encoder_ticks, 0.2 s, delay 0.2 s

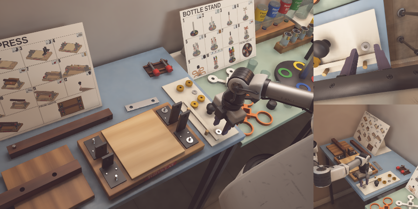R joints 99 105 -94 129 -80 78 118, 548 -212 840, 0 0 -100, -100 0 0, 36. Torso joints 563. Base. Camera 145 398 1666, 53 -41 -74, -50 -86 12
3172,3244,980,3514,1133,2934,3393,36,563,0,0,2048

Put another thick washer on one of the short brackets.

3167,3233,954,3515,1108,2921,3398,36,563,0,0,2048
